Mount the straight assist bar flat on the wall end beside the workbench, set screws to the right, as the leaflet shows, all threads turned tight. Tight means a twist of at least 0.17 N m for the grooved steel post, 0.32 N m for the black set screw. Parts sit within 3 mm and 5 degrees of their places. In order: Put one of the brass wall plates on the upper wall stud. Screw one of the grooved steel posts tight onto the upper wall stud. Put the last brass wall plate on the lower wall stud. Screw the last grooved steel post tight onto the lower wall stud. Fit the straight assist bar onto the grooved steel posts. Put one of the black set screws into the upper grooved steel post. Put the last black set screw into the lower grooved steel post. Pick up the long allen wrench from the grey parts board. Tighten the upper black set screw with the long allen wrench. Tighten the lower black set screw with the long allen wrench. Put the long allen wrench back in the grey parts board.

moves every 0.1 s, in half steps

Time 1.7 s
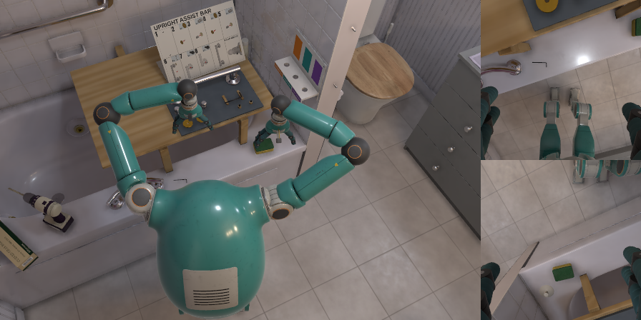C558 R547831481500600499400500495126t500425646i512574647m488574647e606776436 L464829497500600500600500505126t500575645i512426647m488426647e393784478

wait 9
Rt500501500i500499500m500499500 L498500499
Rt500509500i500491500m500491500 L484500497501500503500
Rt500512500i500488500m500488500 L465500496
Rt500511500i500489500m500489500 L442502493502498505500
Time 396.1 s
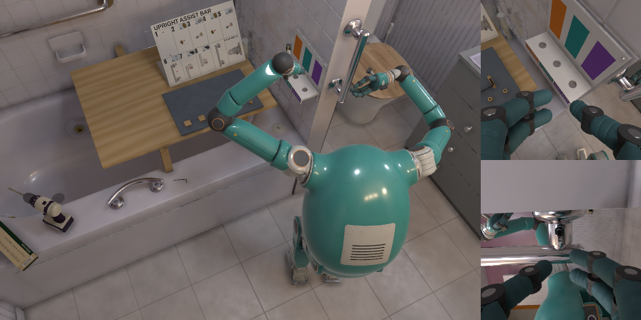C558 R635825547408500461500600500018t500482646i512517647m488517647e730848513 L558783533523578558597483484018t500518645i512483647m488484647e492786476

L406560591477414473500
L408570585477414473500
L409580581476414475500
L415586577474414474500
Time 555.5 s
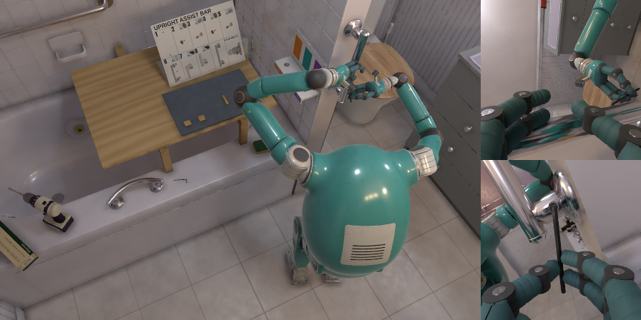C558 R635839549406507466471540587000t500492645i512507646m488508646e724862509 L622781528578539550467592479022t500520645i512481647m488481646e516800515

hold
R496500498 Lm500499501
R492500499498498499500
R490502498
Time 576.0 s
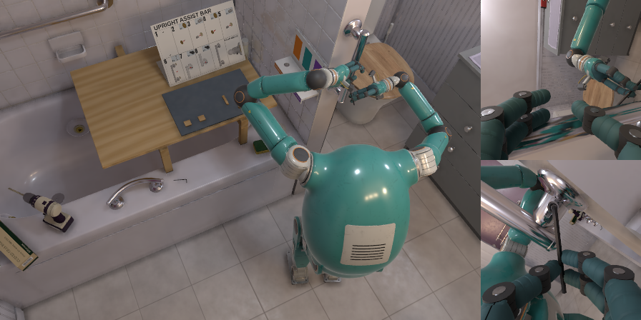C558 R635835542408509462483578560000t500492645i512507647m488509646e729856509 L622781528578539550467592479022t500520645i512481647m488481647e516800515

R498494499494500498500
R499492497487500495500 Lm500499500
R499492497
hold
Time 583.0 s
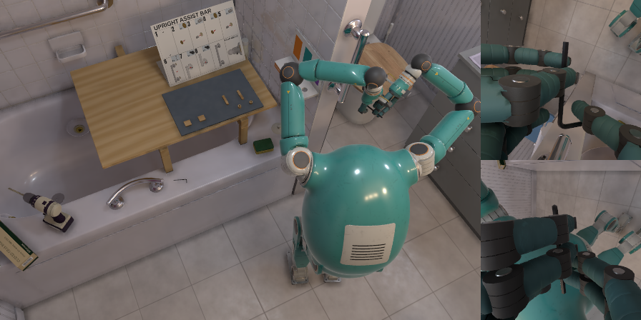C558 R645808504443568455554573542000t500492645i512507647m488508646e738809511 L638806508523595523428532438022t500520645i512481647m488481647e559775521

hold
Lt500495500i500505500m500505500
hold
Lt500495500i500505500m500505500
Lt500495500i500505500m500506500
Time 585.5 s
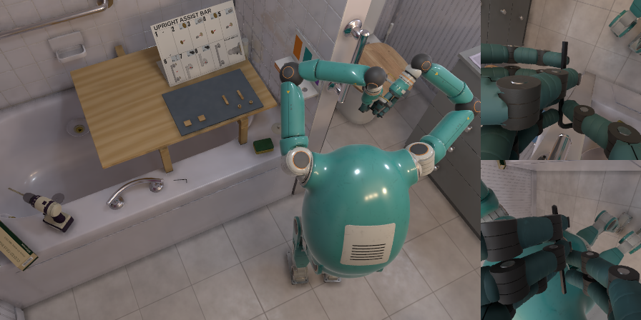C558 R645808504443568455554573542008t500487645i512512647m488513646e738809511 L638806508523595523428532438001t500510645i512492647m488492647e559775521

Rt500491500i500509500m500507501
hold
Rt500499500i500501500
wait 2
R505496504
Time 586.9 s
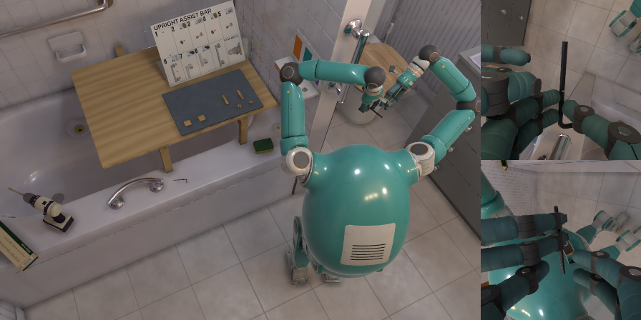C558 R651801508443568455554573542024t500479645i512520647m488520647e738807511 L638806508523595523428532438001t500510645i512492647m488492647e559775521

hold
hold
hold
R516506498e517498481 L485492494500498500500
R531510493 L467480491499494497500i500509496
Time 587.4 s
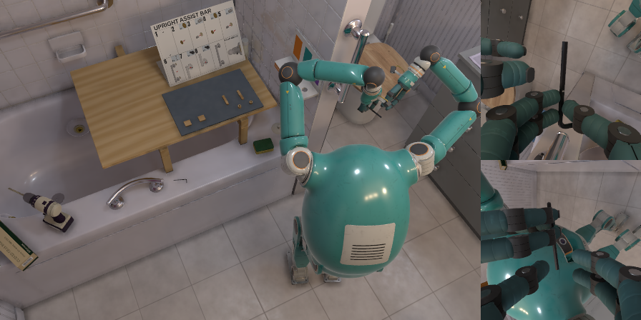C558 R653802508443568455554573542024t500479645i512520647m488520647e740807509 L636805508523595523429532437001t500510645i512492647m488492647e558775520

R539514490 L450462490499484491500
R541516491 L434446492498474484500
R542516492 L418426494497460477500
R543516490 L405410493495448470500
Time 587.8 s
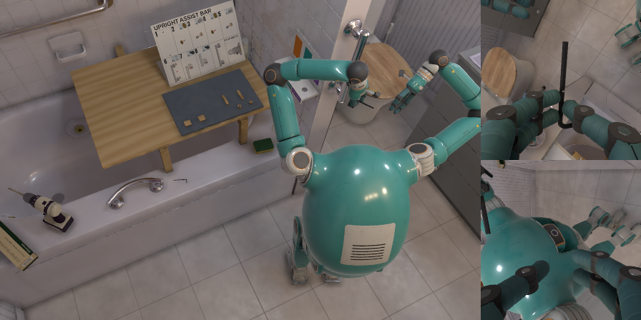C558 R662806506442568455554573541024t500479645i512520647m488520647e747807500 L621791506530591528451540422001t500510645i512492647m488492647e543772516

R543516490 L399404488495442461500e386478435
R542514492 L396406484494438458500e384486425
R535512493 L394420490486434455500e392500422
R526510494 L394436503478430454500e401516426
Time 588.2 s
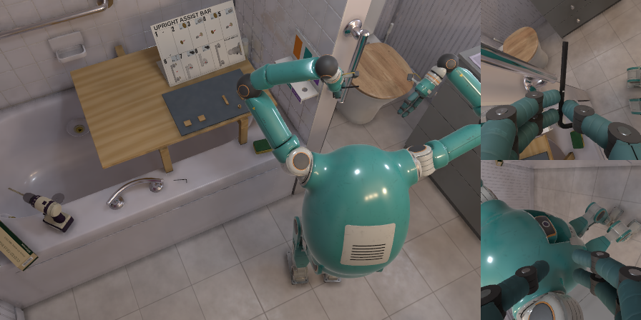C558 R671808504442568455554573541024t500479645i512520647m488520647e753805488 L599772504543582539506540409001t500510645i512492647m488492647e519769500

R514506497 L402460522470426457500e415526434
L409480540462426460500
L416500556458428465500
L420516566455428468500
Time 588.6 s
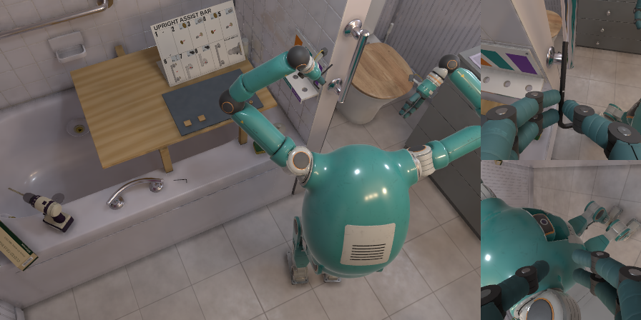C558 R672809504443568455554573542024t500479645i512520647m488520647e754803485 L579769514544580540562505422001t500510645i512492647m488492647e503776488

L421534573451428471500
L419548579450428475500
L416562582448428478500
L415574579449428483500e478526480
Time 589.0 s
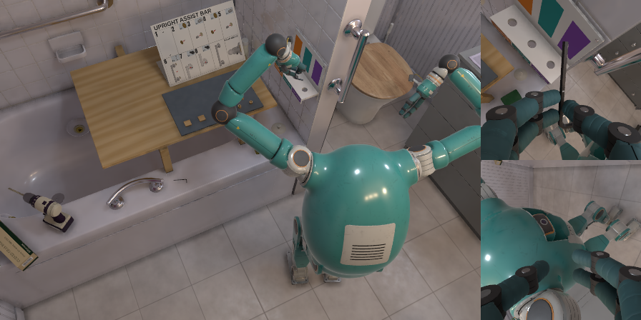C558 R672809504443568455554573541024t500479645i512520647m488520647e754803485 L561781530541586531590468470001t500510645i512492647m488492647e496784483

L414584575450430485500e480524481
L414588566453430489500
L411594558454428491500
L409598551455426494500
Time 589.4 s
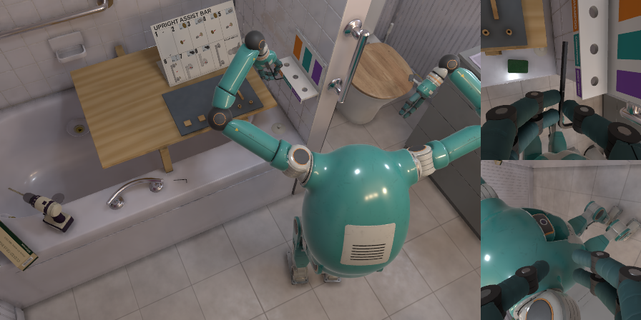C558 R672809504443568455554573542024t500479645i512520647m488520647e754803485 L542800544535592518586460533001t500510645i512492647m488492647e492789480

L412602545456424497500
L413604542457422499500
L417606539460420503500
L422606537462418508500
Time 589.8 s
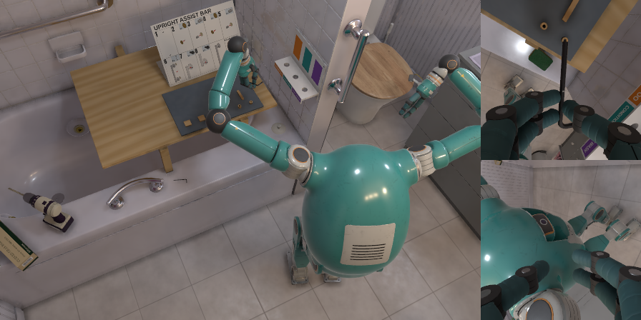C558 R672809504443568455554573542024t500479645i512520647m488520647e754803485 L525820552530595508555476580001t500510645i512492647m488492647e491794480

L434604544467416512500
L448600552471416516500e515516541
L465596563481420520500e523514553
L478588567487426525500
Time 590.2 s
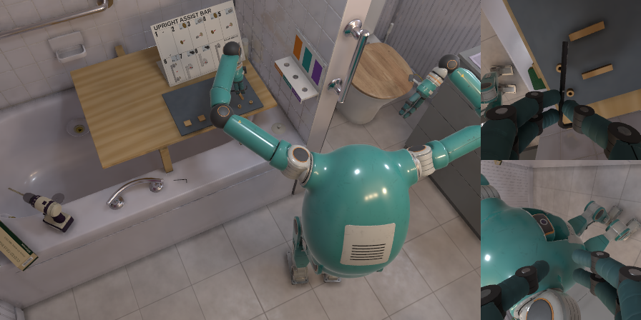C558 R672809504443568455554573542024t500479645i512520647m488520647e754803485 L513845565514599501492501600001t500510645i512492647m488492647e494798489

L486582559493438523500
L488574545496452520500
L490564528498470514500
L496554516501482509500
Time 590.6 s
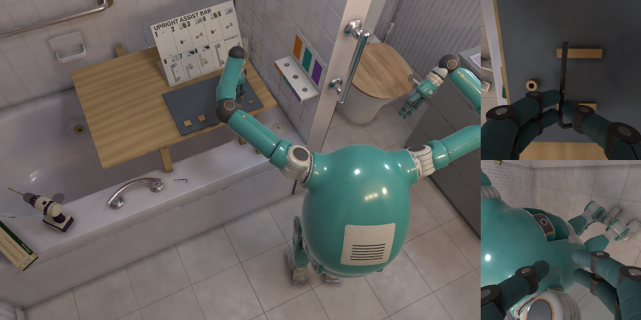C558 R672809504443568455554573542024t500479645i512520647m488520647e754803485 L510861573501600499461501592001t500510645i512492647m488492647e499804499

L498540506502492505500
L499530502
L500516500
L500506500500500500500
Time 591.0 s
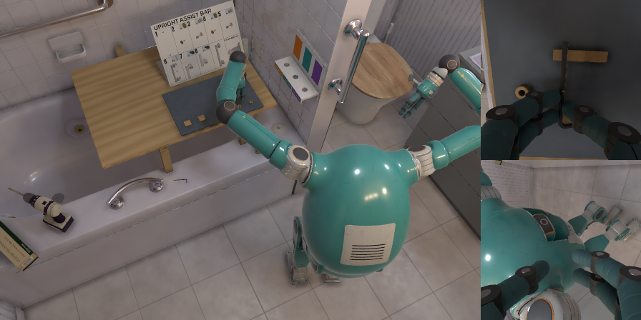C558 R672809504443568455554573542024t500479645i512520647m488520647e754803485 L510866573500600500459500591001t500510645i512492647m488492647e499806499

hold
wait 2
L500502500
L500506500
L500508500
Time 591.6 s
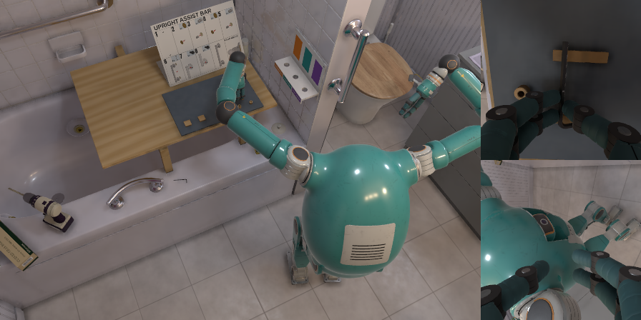C558 R672809504443568455554573542024t500479645i512520647m488520647e754803485 L509867574500600500459500591001t500510645i512492647m488492647e499806499

L502508501t500490496
L502508501
L500508500
L500508500
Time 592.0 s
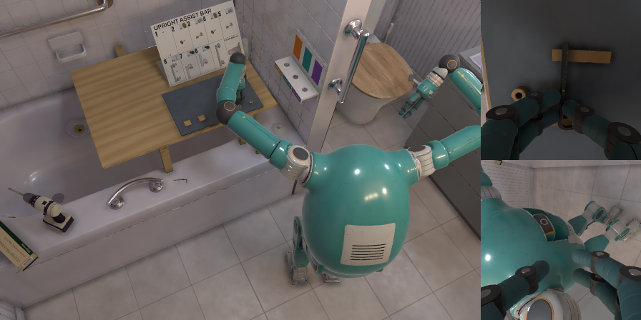C558 R672809504443568455554573542024t500479645i512520647m488520647e754803485 L510868574500600500459500591001t500510645i512492647m488492647e499807499

L500508500
L500500500
hold
hold
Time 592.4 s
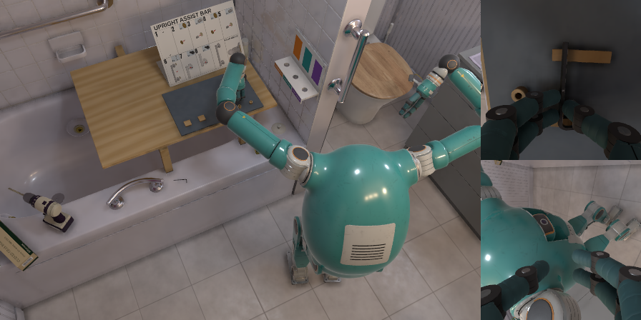C558 R672809504443568455554573542024t500479645i512520647m488520647e754803485 L510869574500600500459500591001t500510645i512492647m488492647e499807499

hold
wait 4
L500502500
L501504498500498500500
L501506498
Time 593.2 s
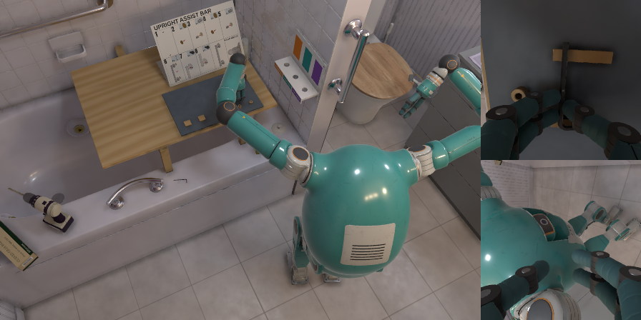C558 R672809504443568455554573542024t500479645i512520647m488520647e754803485 L510869574500600500458500591001t500510645i512492647m488492647e499807499

L500506500
L500506500
hold
hold
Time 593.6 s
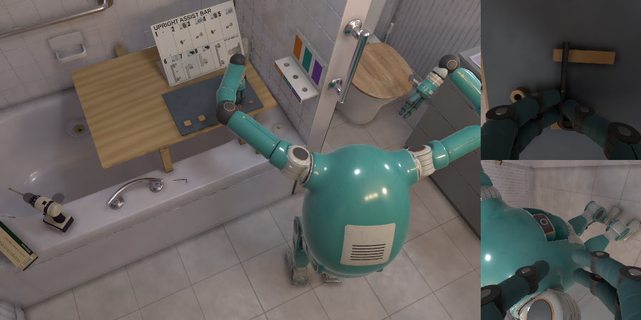C558 R672809504443568455554573542024t500479645i512520647m488520647e754803485 L510870573500600500458500591001t500510645i512492647m488491647e499807499

hold
Lt500495498i500505498m500504498
Lt500501500i500499500m500499500
Lt500502500i500498500m500498500
Lt500503500i500497500m500498500
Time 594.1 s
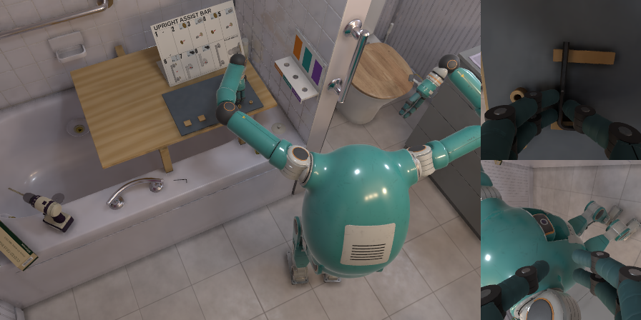C558 R672809504443568455554573542024t500479645i512520647m488520647e754803485 L510870573500600500458500591003t500511646i512490647m488490647e499807499

Lt500504500i500497500m500497500
Lt500508500i500492500m500492500
Lt500506500
Lm500495499
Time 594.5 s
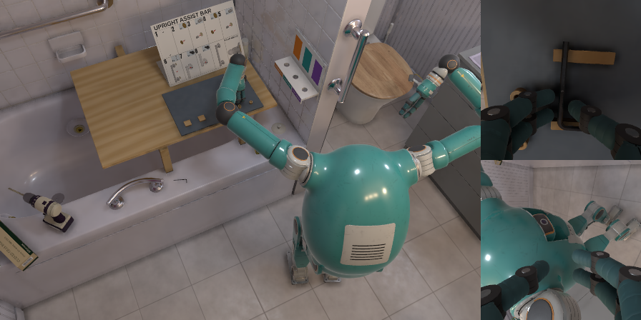C558 R672809504443568455554573542024t500479645i512520647m488520647e754803485 L510870573500600500458500591017t500518646i512484647m488484647e499807499

hold
hold
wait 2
L500494500
L500484500
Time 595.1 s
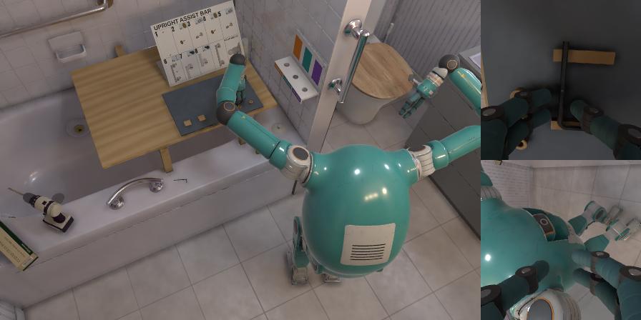C558 R672809504443568455554573542024t500479645i512520647m488520647e754803485 L510870573500600500458500591020t500519646i512482647m488482646e499807499

L500472500
L500466500
L500452500
L501432498
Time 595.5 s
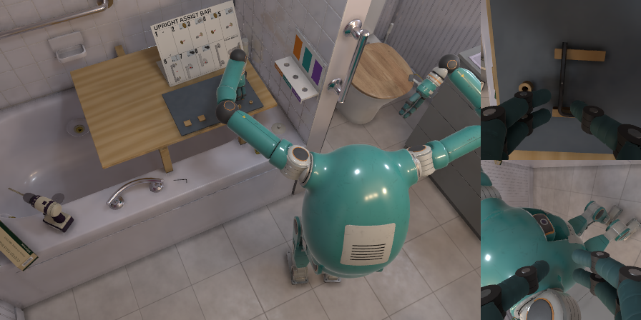C558 R672809504443568455554573542024t500479645i512520647m488520647e754803485 L510862573500600500458500591020t500519646i512482647m488482646e499805499

L503422482
L507422457
L513430434
L516442420
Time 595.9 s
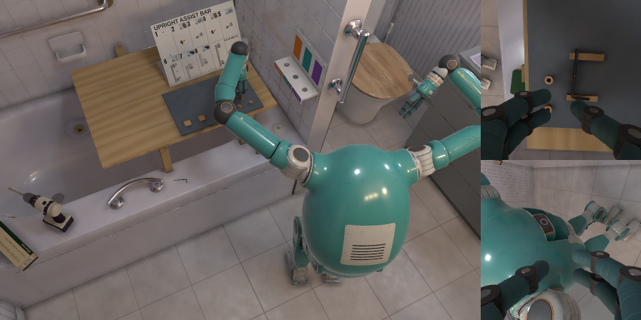C558 R672809504443568455554573542024t500479645i512520647m488520647e754803485 L511846565500600501458499591020t500519646i512482647m488482646e496799492

L519450415
L519452415
L517456423
L514462435
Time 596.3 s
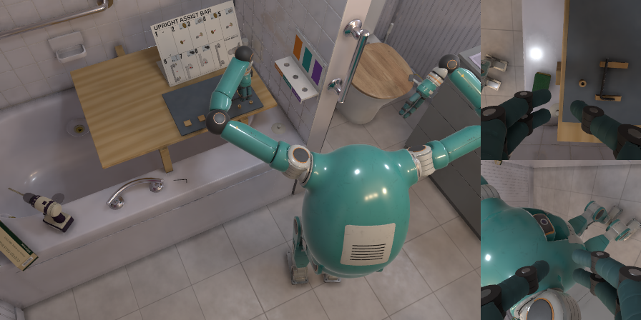C558 R672809504443568455554573541024t500479645i512520647m488520647e754803485 L515835547499600501458499591020t500519646i512482647m488482646e490795478

L511472448
L509480463
L505486478
L501494492
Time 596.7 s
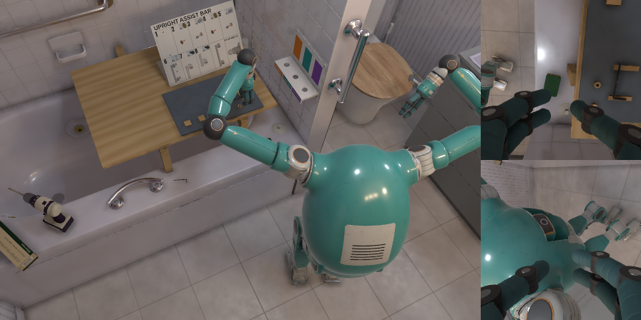C558 R672809504443568455554573541024t500479645i512520647m488520647e754803485 L517830538499600500458499591020t500519646i512482647m488482646e488794473

hold
hold
hold
hold
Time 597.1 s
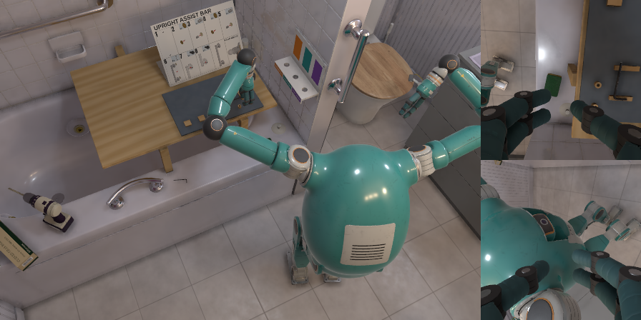C558 R672809504443568455554573542024t500479645i512520647m488520647e754803485 L517830538500600500458500591020t500519646i512482647m488482646e488794473

hold
hold
hold
hold
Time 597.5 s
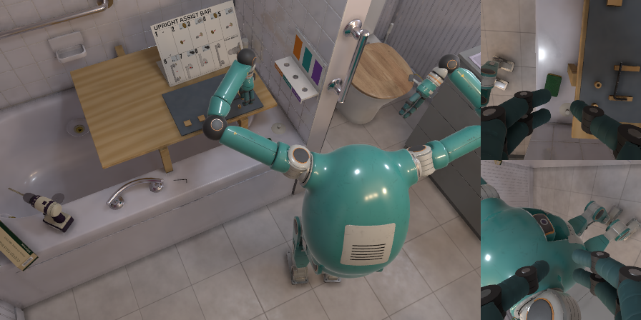C558 R672809504443568455554573542024t500479645i512520647m488520647e754803485 L517830538500600500458500591020t500519646i512482647m488482646e488794473

hold
hold
hold
hold
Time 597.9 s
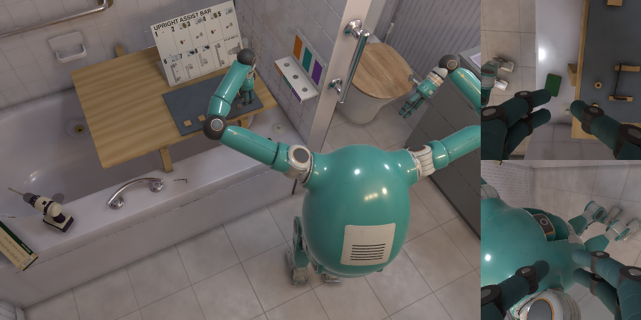C558 R672809504443568455554573542024t500479645i512520647m488520647e754803485 L517830538500600500458500591020t500519646i512482647m488482646e488794473

done
